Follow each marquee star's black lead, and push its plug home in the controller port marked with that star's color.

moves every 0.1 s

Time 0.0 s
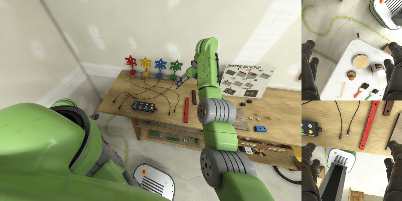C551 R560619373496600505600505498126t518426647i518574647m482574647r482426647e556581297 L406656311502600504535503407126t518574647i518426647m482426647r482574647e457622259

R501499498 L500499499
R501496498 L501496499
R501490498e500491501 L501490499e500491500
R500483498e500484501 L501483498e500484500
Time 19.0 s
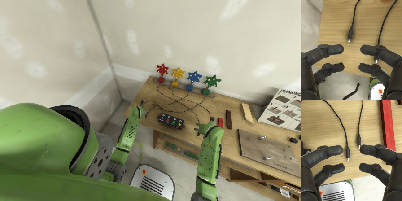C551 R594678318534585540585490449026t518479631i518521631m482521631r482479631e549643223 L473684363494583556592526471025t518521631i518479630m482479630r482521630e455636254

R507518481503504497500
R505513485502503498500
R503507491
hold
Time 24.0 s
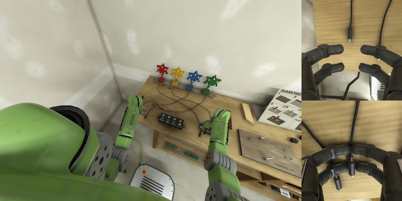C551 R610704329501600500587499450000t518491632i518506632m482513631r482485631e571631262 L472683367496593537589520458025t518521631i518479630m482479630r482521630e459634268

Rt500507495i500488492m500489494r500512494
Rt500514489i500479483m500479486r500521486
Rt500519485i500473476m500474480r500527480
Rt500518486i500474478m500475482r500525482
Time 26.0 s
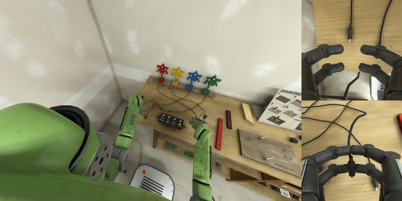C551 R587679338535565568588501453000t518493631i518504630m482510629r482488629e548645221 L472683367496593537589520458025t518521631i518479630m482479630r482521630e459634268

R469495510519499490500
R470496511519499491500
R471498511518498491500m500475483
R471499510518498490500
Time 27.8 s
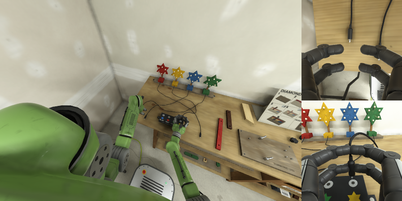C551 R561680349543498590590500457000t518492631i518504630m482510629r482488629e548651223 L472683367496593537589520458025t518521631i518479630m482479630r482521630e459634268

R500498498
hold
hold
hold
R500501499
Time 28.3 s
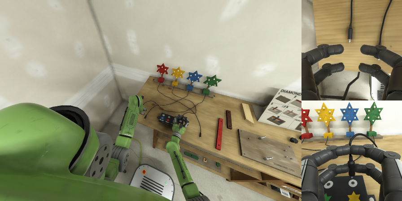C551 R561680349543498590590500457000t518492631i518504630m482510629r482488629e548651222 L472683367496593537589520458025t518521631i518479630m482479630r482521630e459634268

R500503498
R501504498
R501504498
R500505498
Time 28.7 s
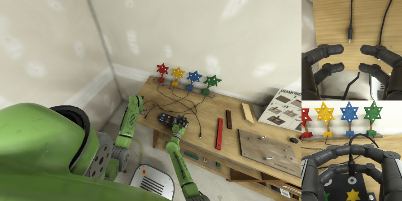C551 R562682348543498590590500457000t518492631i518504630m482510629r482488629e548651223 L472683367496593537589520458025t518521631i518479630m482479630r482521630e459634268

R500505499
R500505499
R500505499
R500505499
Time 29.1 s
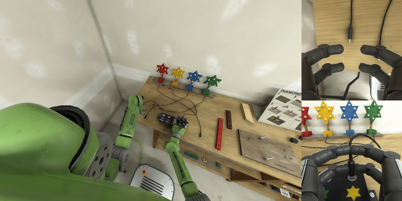C551 R561684348543498590590500457000t518492631i518504630m482510629r482488629e548651224 L472683367496593537589520458025t518521631i518479630m482479630r482521630e459634268

R501505499
R501507498
R501508498
R501509499
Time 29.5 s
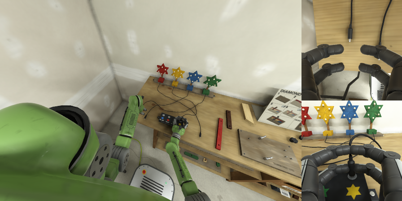C551 R562685349543497590590500457000t518492631i518504630m482510629r482488629e548651225 L472683367496593537589520458025t518521631i518479630m482479630r482521630e459634269

R501510498
R501512498
R501513498
R501512499
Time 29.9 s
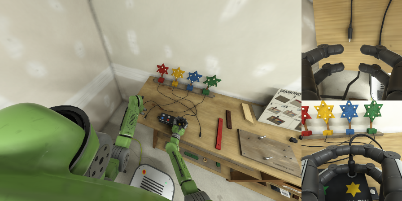C551 R562686349543497590590500457000t518492631i518504630m482510629r482488629e548651227 L472683367496593537589520458025t518521631i518479630m482479630r482521630e459634270

R501515499m500475482
R501501500499500500500
hold
Rr500526482
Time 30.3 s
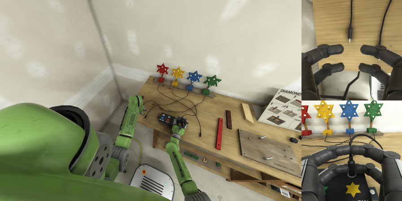C551 R562686349543498590590500457000t518492631i518504630m482510629r482488629e548651226 L472683367496593537589520458025t518521631i518479630m482479630r482521630e459634269

hold
hold
hold
R500500500500500500500
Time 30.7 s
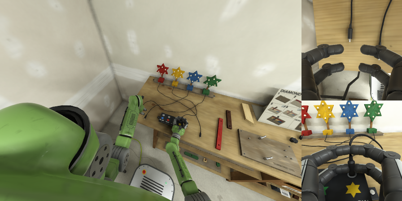C551 R562686349543498590590500457000t518492631i518504630m482510629r482488629e548651226 L472683367496593537589520458025t518521631i518479630m482479630r482521630e459634269

hold
hold
hold
Rr500525482 L501503504497500500500
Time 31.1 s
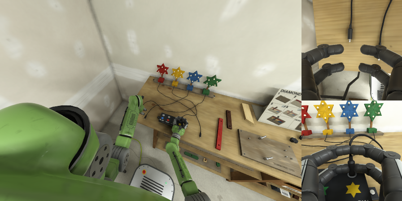C551 R562686349543498590590500457000t518492631i518504630m482510629r482488629e548651225 L472684367496593537589520458025t518521631i518479630m482479630r482521630e459634269

Rt500513490i500482485m500481488r500519488 L501506509494500499500
Rt500499496i500500495m500496496r500505496 L502509514492500499500
Rt500488500i500515500m500509501r500493501 L502512517490500499500
Rt500486501i500517500m500511501r500490501 L503515520488500499500
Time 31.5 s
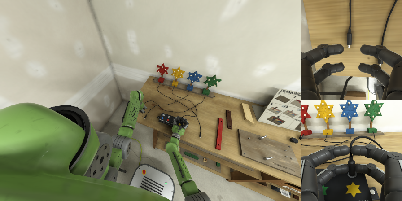C551 R562686349543498590590500457001t518490629i518507628m482512629r482487629e548651225 L473688372497596526589514456025t518521631i518479630m482479630r482521630e461632280

Rt500487502i500517502m500512502r500490502 L503518521486500498500
Rt500495500i500508501m500507501 L503520521487500498500
Rm500502500r500498500 L502521519488500499500
Ri500499500m500499500 L501521514491500499500
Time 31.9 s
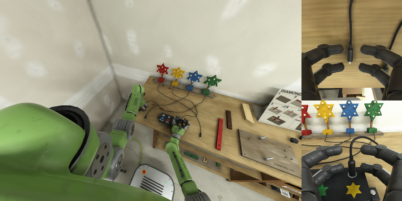C551 R561686348543498590590500457028t518478631i518522630m482522630r482478631e548651225 L474698381499600504589503454025t518521631i518479630m482479630r482521630e463627300

Rt500501500r500501500 L501520509494500499500
L501516504497500499500
L501511501
L500506499
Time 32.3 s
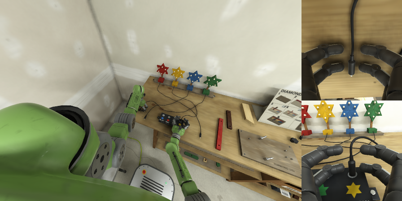C551 R561686348543498590590500457026t518479631i518521630m482521630r482479631e548651225 L474704383500600500589500454025t518521630i518479630m482479630r482521630e464625308

hold
hold
hold
R497499490 Lt500494500i500504500m500504500r500496500
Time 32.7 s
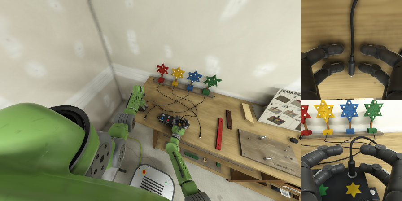C551 R561686348543498590590500457026t518479631i518521630m482521630r482479631e548651225 L474705383500600500589500454025t518521630i518479630m482479630r482521630e464625308

R495498479498501500500
R495496470495501502500 Li500504500r500496500
R499493466493501504500 Lt500497501i500504501m500504501r500496501
R506492466489502506500 Li500504501m500504501r500496501
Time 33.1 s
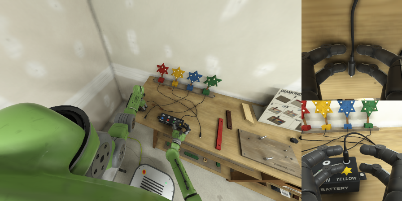C551 R560685335544508589590500456026t518479631i518521630m482521630r482479631e551650213 L474704383500600500589500454014t518514631i518484630m482484630r482516630e464625308

R512491470486503507500 Lt500498501i500504501m500504501r500496501
R516491475484503508500 Lt500497500i500505500m500505500r500495500
R519492479484503508500 L500501499t500497500i500505500m500505500r500495500
R519494481484503508500 Lt500496500i500505500m500500499r500499500
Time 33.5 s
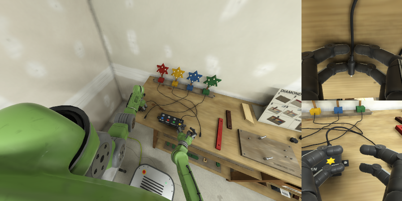C551 R568682325545533583588500452026t518479631i518521630m482521630r482479631e553647200 L474704384500600500589500454005t518511631i518489631m482487631r482513631e464625309

R518497482483503508500 Lt500496500i500505500
R518499482483503508500 Lt500496500i500505500
R518500482483503508500 Lt500496500i500505500
R518501483482503509500 Lt500496500i500506500
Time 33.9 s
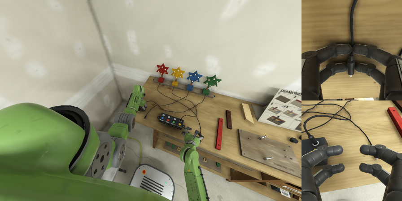C551 R575682317543557570586498449026t518479631i518521630m482521630r482479631e549644196 L474704384500600500589500454000t518508631i518492632m482486630r482513631e464625309

R517503484482502509500 Lt500495499
R516503485484502508500 Lt500494495i500511493m500510495r500489494
R515504486485502507500 Lt500487489i500521484m500520488r500479487
R513503488486502506500 Lt500482484i500528475m500527481r500473479
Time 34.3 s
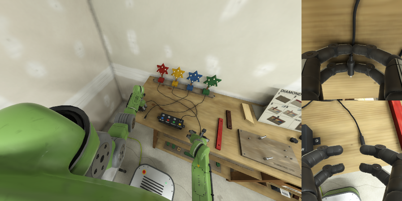C551 R581684312537574555585496448026t518479631i518521630m482521630r482479631e545643201 L474704384500600500589500454000t518507631i518494631m482487630r482511630e464625309

R511502489488502505500 Lt500482486i500527478r500475481
R509502491491502504500 L500496498502498500500t500483487i500526479
R507502493494502503500 L501492498504495499500
R504501496496501502500 L502486498507493497500m500525483
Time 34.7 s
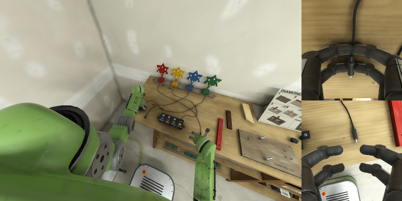C551 R585686307533584543584495446026t518479631i518521630m482521630r482479631e544643206 L474703383501600504591500459000t519506630i518495630m482488629r482510629e463626306

L503482496509492496500
L506479494512490496500
L511478493514489495500
L516479491516490495500
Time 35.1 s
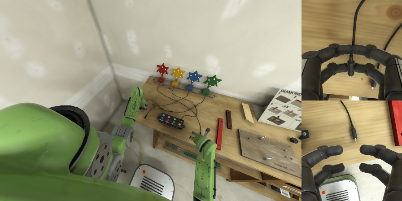C551 R585686307533584542584494446026t518479631i518521630m482521630r482479631e544643207 L478694382506597523596501473000t519506630i518495630m482488629r482510629e462631293

L519480490516491495500
L523481488517492495500
L527483487518493495500
L531485485518495495500r500475482
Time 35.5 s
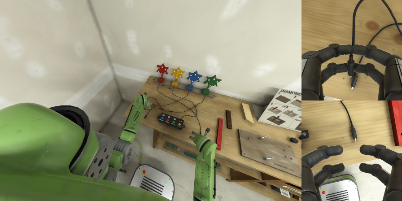C551 R585686307533584542584494446026t518479631i518521630m482521630r482479631e544643207 L488686378508588547599500484000t519506630i518495630m482488629r482510629e461636276

L534486483518496495500
L537488482519498495500
L539490481520499495500
L542492481520500496500
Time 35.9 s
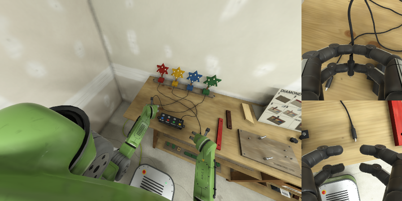C551 R585686308533584542584494446026t518479631i518521630m482521630r482479631e544643208 L504681371511571569599498487000t519506631i518495630m482488629r482510629e459640263

L544494480520501496500t500482486i500526478
L545495480520502496500
L545496480519503496500
L544496480519504496500
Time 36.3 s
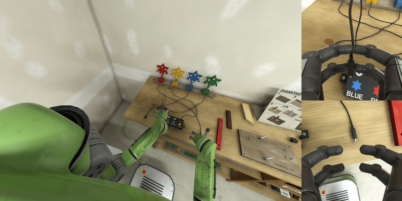C551 R585686308533584542584494446026t518479631i518521630m482521630r482479631e544643208 L520678365515551584599497484000t519507631i518495631m482488629r482510629e456643258

L542497481519505496500
L539499482518507496500
L535500484518509496500
L531501486517511495500
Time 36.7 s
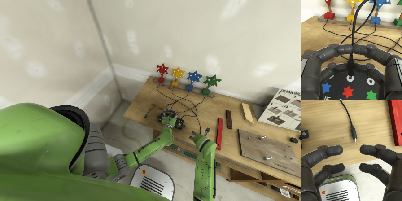C551 R585686308533584542584494446026t518479631i518521630m482521630r482479631e544643208 L537677358525526593597498475000t519507631i518495631m482488629r482510629e457646260

L528502488515512495500
L522504490513513496500
L516505492512515496500
L510505495509515496500
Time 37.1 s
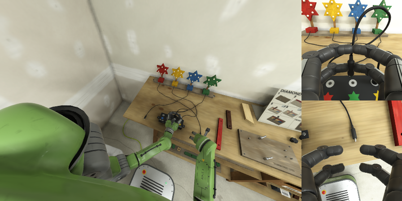C551 R585686308533584542584494446026t518479631i518521630m482521630r482479631e544643208 L548678354543505590590499457000t519507631i518495631m482488629r482510629e458649260

L506506497507514497500
L502504499505511498500
L499504499503508499500
L499501499t500482485
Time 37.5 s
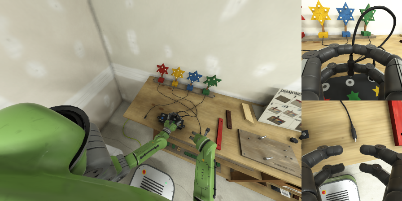C551 R585686308533584542584494446026t518479631i518521630m482521630r482479631e544643208 L550680353558498581581500442000t519507631i518495631m482488629r482510629e457650260

L499500499500502500500
L500499499
hold
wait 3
R499500499
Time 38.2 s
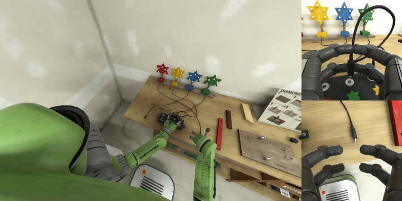C551 R585686308533584542584494446026t518479631i518521630m482521630r482479631e544643208 L550680352559498581581500441000t519507631i518495631m482488629r482510629e457650260

hold
hold
R499499500
hold
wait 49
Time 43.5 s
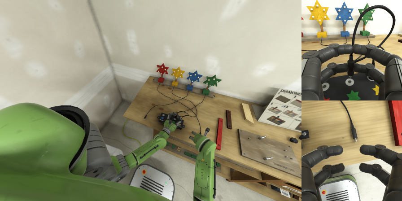C551 R585686308533584542584494446026t518479631i518521630m482521630r482479631e544643208 L550680352559498581581500441000t519507631i518495631m482488629r482510629e457650260

hold
hold
hold
hold
hold
hold
hold
hold
hold
hold
Lm500526482
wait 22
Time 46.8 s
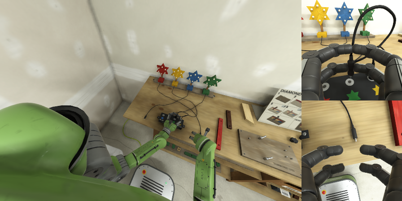C551 R585686308533584542584494446026t518479631i518521630m482521630r482479631e544643208 L550680352559498581581500441000t519507631i518494631m482488629r482510629e457650260

hold
hold
hold
hold
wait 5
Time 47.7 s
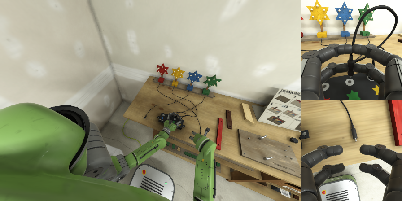C551 R585686308533584542584494446026t518479631i518521630m482521630r482479631e544643208 L550680352559498581581500441000t519506631i518494631m482488629r482510629e457650260

hold
hold
hold
hold
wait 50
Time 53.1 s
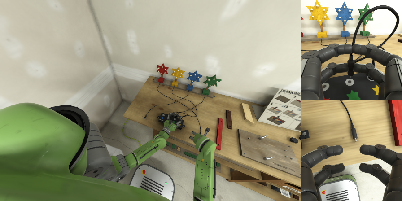C551 R585686308533584542584494446026t518479631i518521630m482521630r482479631e544643208 L550680352559498581581500441000t519506631i518494631m482488629r482510629e457650260

L499501500
L499503501
L499505501
L500505501
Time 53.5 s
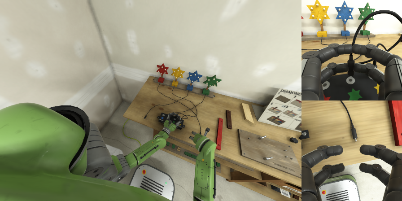C551 R585686308533584542584494446026t518479631i518521630m482521630r482479631e544643208 L550682353559498581581500441000t519506631i518494631m482488629r482510629e458650260

L500505501
L500504500
L499505499
L499505499
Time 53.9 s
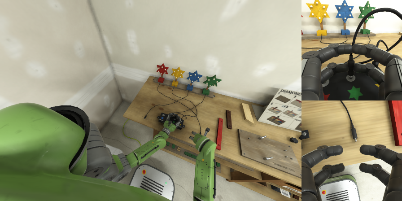C551 R585686308533584542584494446026t518479631i518521630m482521630r482479631e544643208 L550684353559498581581500441000t519506631i518494631m482488629r482510629e459651261

L499505499
L500506499
L500507499
L499509499
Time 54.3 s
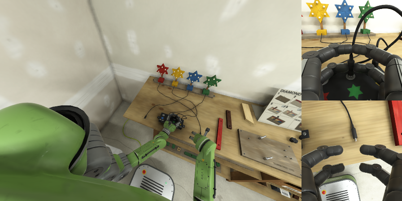C551 R585686308533584542584494446026t518479631i518521630m482521630r482479631e545643208 L550685354559497581581500441000t519506631i518494631m482488629r482510629e460651262

L499510499
L499511499
L499513499
L499514499
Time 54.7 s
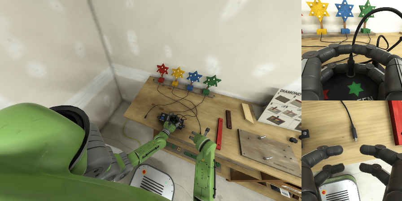C551 R585686308533584542584494446026t518479631i518521630m482521630r482479631e545643208 L551687354559497581581500441000t519506631i518494631m482488629r482510629e461651263

L499513500
L499515500
L499518500
L501501501499500501500
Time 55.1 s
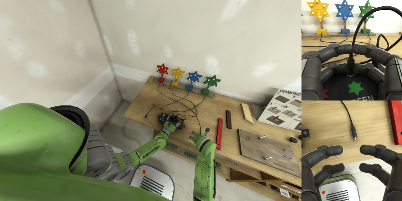C551 R586686308533584543584494446026t518479631i518521630m482521630r482479631e545643209 L551687355559496581581500441000t519506631i518494631m482488629r482510629e462651265

L500500501
hold
hold
Lm500525483
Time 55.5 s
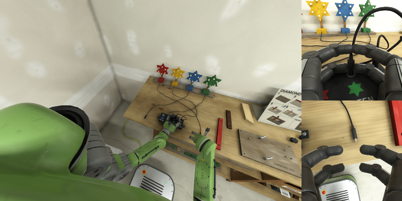C551 R585686308533584542584494446026t518479631i518521630m482521630r482479631e544643208 L550687354559498581581500441000t519506631i518494631m482488629r482510629e460651262

hold
L500500500500500500500
hold
hold
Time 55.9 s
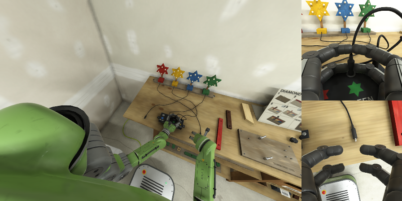C551 R585686308533584542584494446026t518479631i518521630m482521630r482479631e544643208 L550687353559498581581500441000t519506631i518494631m482488629r482510629e460651262

hold
R502502503497499502500 Lr500475483
R505503507495498503500 Lt499489491i500518485m500518489r500482489
R508504510493497505500 Lt499503497i500500495m500503498r500498498
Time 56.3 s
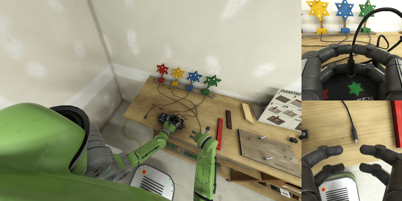C551 R587687310530587539585494448026t518479631i518521630m482521630r482479631e545644212 L550687353559498581581500441000t519507631i518494631m482488629r482510629e460651262

R509507512490497506500 Lt500513499i500486498m500492501r500510501
R511508515488496507500 Lt500515500i500484499m500491501r500512501
R513510517487496508500 Lt500513502i500483501m500490502r500512502
R514511518486496509500 Lt500505501i500492501r500506501
